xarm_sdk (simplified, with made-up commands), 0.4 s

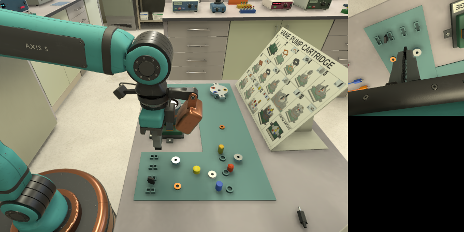R 560 -31 111, 0 -1 -100, 11 99 -1, 4. Camera 609 -406 496, -1 78 -63, 100 0 -1
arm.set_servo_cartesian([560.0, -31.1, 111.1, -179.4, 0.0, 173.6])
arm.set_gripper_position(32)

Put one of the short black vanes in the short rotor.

arm.set_servo_cartesian([585.5, 74.0, 157.3, -180.1, -0.1, 177.1])
arm.set_gripper_position(2)
